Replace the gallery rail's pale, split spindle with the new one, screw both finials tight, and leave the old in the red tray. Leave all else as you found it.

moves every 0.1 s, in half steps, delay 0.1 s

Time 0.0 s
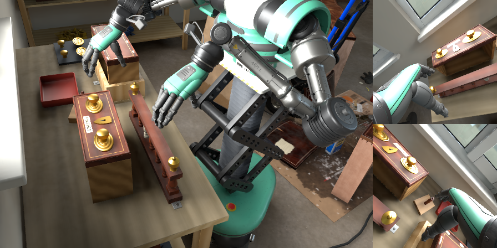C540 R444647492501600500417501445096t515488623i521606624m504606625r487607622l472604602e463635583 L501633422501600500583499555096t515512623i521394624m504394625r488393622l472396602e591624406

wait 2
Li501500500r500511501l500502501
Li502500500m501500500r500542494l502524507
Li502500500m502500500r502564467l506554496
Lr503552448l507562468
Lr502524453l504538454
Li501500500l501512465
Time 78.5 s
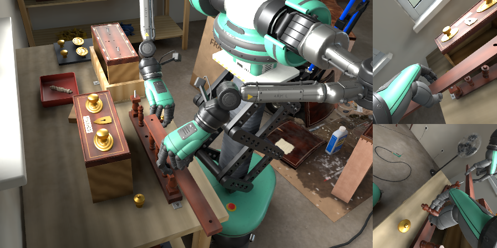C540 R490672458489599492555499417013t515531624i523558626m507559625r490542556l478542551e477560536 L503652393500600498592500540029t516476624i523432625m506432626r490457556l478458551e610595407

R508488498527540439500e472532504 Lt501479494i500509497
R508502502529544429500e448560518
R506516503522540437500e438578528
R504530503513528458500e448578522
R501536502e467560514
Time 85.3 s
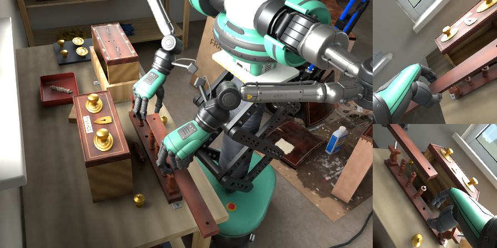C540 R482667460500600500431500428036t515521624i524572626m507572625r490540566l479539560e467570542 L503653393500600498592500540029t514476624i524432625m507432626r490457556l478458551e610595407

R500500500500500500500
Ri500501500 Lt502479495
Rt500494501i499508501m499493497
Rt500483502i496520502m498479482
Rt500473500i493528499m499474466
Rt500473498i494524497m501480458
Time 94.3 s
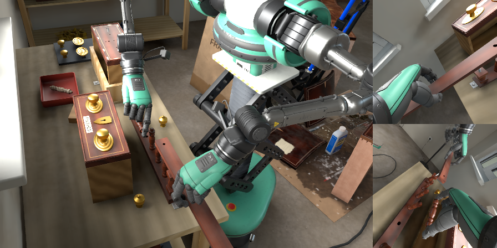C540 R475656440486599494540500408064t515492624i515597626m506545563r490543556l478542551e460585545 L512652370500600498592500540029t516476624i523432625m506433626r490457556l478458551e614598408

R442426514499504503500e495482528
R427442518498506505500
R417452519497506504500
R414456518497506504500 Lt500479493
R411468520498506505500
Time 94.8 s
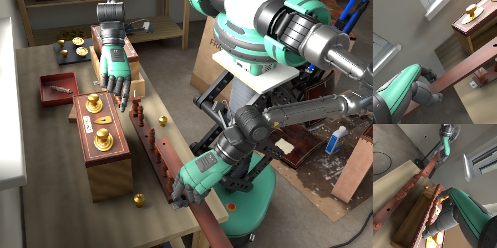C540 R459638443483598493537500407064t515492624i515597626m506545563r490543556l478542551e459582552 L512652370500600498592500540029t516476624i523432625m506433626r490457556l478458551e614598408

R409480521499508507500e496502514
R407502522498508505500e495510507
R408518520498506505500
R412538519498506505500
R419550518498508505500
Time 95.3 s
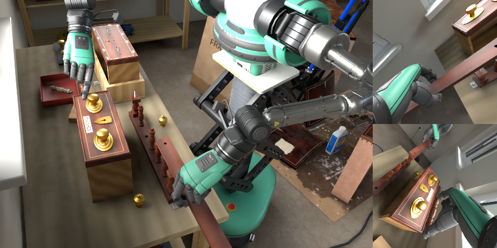C540 R437634448479597492532500405064t515492624i515597626m506545563r490543556l478542551e457585555 L512652370500600498592500540029t515476624i523432625m506432626r490457556l478458551e614598408

R423556518499506507500
R426560516499506507500
R431566516498506505500
R437572515498506505500e500540484
R453580510e504538482
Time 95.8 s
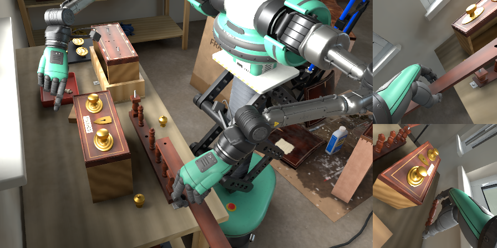C540 R413651453473596493526500403064t515492624i515597626m506545563r490543556l478542551e456596553 L512652370500600498592500540029t515476624i523432625m506432626r490457556l478458551e614598408

R470586508499502503500
R486590503
R497582502
R500566500
R500548500t499508502i501490502
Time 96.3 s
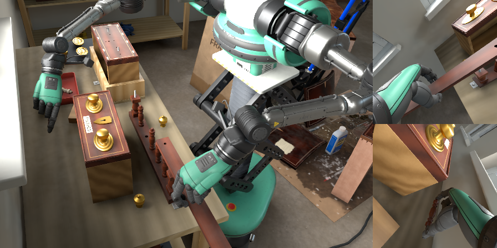C540 R406673455472596493524500403064t515492624i515597626m506545563r490543556l478542551e457609548 L512652370500600498592500540029t515476624i523432625m506432626r490457556l478458551e614598408

R501526502
hold
hold
R500498500
hold
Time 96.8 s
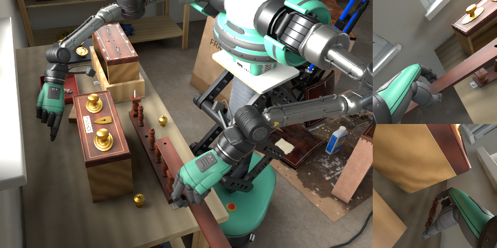C540 R406680455471596493524500403064t514492624i516596626m506545563r490543556l478542551e458613547 L512652370500600498592500540029t515476624i523432625m506432626r490457556l478458551e614598408

R500502500
R501514502496500500500t501509502i499491501
R500526504492500498500
R500528504
R501522502497500499500
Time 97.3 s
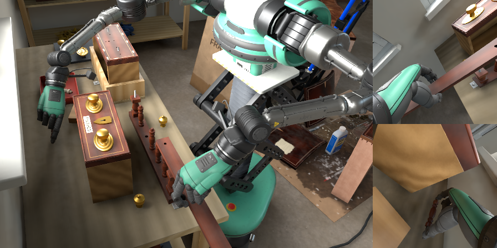C540 R406684455472596490524496403064t514492624i515596626m506545563r490543556l478542551e458615548 L512652370500600498592500540029t515476624i523432625m506432626r490457556l478458551e614598408

R502516499
R500512500
hold
Rt501507502i501493501
Rt500502501i500498501
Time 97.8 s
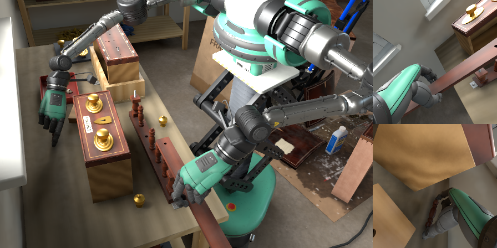C540 R406687455472595489524496403064t514491624i515596626m506545563r490543556l478542551e459618547 L512652370500600498592500540029t515476624i523432625m506432626r490457556l478458551e614598408

Rt501500500i500501500
Rt500499500i499501500
Rt501498500i500501500
Ri500502500
Rt501498499i501506498m500500502r500499501l500499501
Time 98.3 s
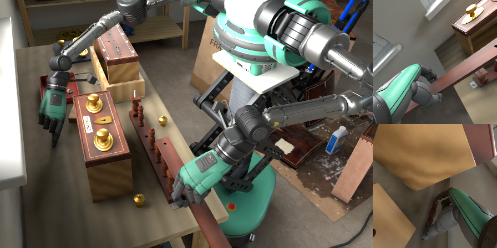C540 R406687455472595489524496403068t514489623i515599626m506545563r490543556l478542551e459618547 L512652370500600498592500540029t515476624i523432625m506432626r490457556l478458551e614598408

Rt501498499m500499506r500499502l500500503
Rt501498499i500505498m500498507r500498506l500499504
Rt501498500m500499507r500499504
Rm500500506r500499507l501498504
Rr500499505
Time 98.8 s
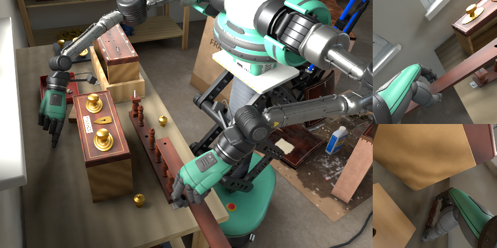C540 R406687455472595489524496403070t515487622i515601625m506543570r490541561l478541555e459618547 L512652370500600498592500540029t515476624i523432625m506432626r490457556l478458551e614598408

Rr500499503l501499503
Rt501501500m500500501r500500502
Rl500500502
Rt501501500
Rt501501500
hold
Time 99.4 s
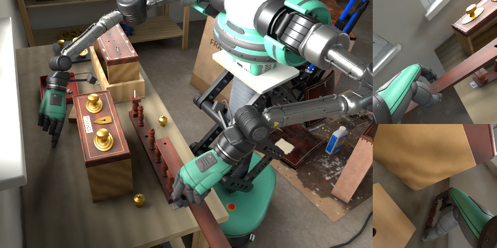C540 R406687455472595489524496403070t515487622i515601625m506543574r490541566l478539560e459618547 L512652370500600498592500540029t515476624i523432625m506432626r490457556l478458551e614598408

Rt500502500
hold
Rt501503501
Rt501503501
Rt501504501
hold
hold
hold
hold
hold
hold
hold
hold
hold
hold
hold
hold
Rt502501500
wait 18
R500498500
R500484500
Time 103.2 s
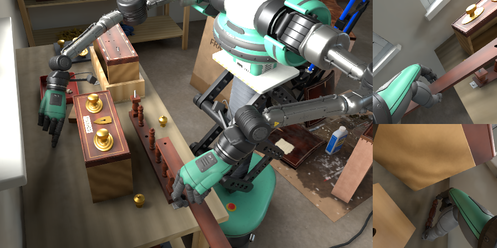C540 R406687455472595489524496403067t515491623i515602625m506543574r490541566l478539560e459618547 L512652370500600498592500540029t515476624i523432625m506432626r490457556l478458551e614598408

R500468500e491474512
R500460500500508496500t499498501
R501464502502512492500t498497500
R498478501502508495500e499498503
Rt499498500e503520505
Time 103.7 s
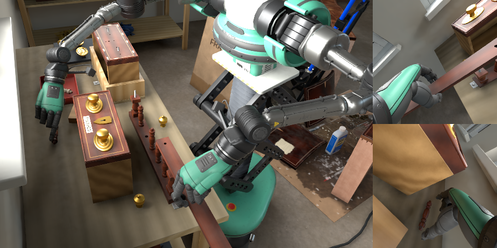C540 R406679455475596491519496402068t516489623i515602625m506543574r490541566l478539560e457612549 L512652370500600498592500540029t515476624i523432625m506432626r490457556l478458551e614598408

Re505532504
Re506532503
Re508532502
Re507532501
Re509532500
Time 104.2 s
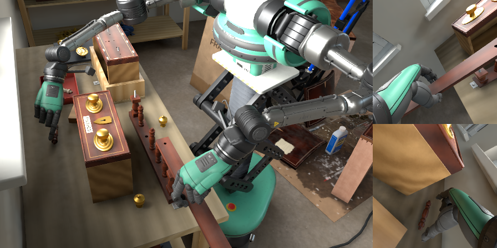C540 R406679455475596491518496402070t515487623i515602625m506543574r490541566l478539560e459619549 L512652370500600498592500540029t515476624i523432625m506432626r490457556l478458551e614598408

Re511532496
Re515532494
R503500501e516532491
Re516530488
Rt500503501i500499500e517528486 Lt501480495i499509498
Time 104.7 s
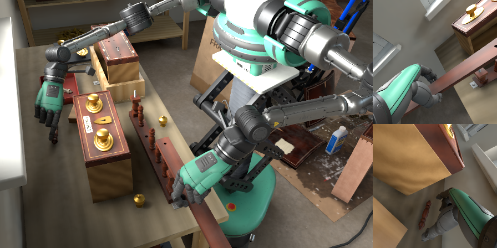C540 R406679455475596491518496402070t515488623i515602625m506543574r490541566l478539560e462628548 L512652370500600498592500540029t515476624i523432625m506432626r490457556l478458551e614598408

R498500501503510494500t500511502i500494501
R498500501506526485500t500516501i500489500
R496496500504534479500t500514500
R496498500502536476500t500510499
R496496500501538477500t500511500i500495499
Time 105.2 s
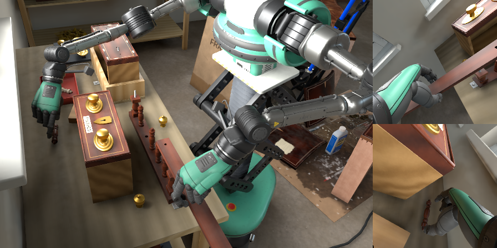C540 R406679455486599498499497400048t515504624i515589626m506543574r490541566l478539560e464630544 L512652370500600498592500540029t515476624i523432625m506433625r490457556l478458551e614598408

R495496503499538478500t500514500i500489500
R497498504498536476500t500513500i500487500
R496498505496536477500t500510500i500488500
R497498502494536478500t500501500i500495500
R496500505493536479500t500502500i500496500m500500499r500500499l500500499
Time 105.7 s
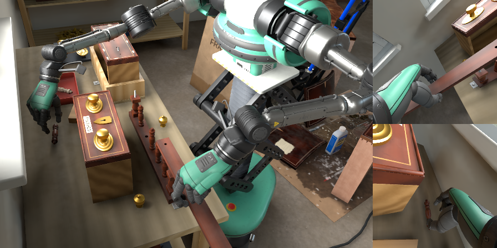C540 R405679456506600498468500405026t515519624i515577625m506543574r490541566l478539560e464629543 L512652370500600498592500540029t515476624i523432625m506433625r490457556l478458551e614598408

R496500505492536477500t500499500m500500501r500499500l501500500
R496498505490536478500t500503500i500495500
R497498506488538479500t500504500m500500501
R497500506486538480500t500501500i500498500
R498500505485536481500t500506499i500494499m500500498r500501498l500500499
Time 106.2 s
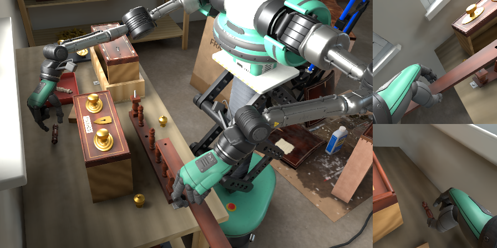C540 R405678457524595482435503424019t515522624i515571625m506543575r490540566l479539560e464632546 L512652370500600498592500540029t515476624i523432625m506433625r490457556l478458551e614598408

R499500507483536482500t500502500i500499500m500501500r500501500l499500500
R499500507483536482500t500503500i500497500m500501500
R498500508482536485500t501506499i501493499m500500498r500500498l500500498
R499500507481536486500t500499500i500501500m500500501r500499500l501500500
R500500500500500500500m500500501r500500501
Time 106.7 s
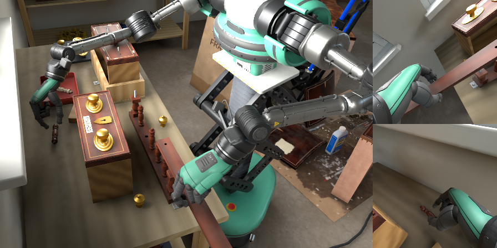C540 R404678457529588463417504445011t515528624i516565625m506544573r490540565l478539558e465638554 L512652370500600498592500540029t515476624i523432625m506433625r490457556l478458551e614598408

hold
hold
hold
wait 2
Re492490507
Re483476514
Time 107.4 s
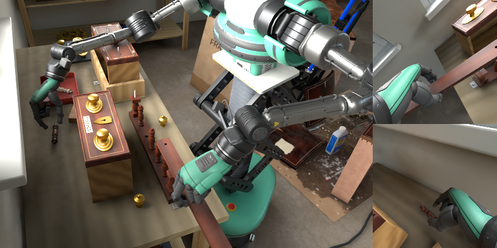C540 R405678457529588462417504445017t515524624i516569625m506544574r490540566l479539559e465638554 L512652370500600498592500540029t515476624i523432625m506433625r490457556l478458551e614598408

R498496501e479466519
Re479462516
Re480462514
Re483462510
Re483462507
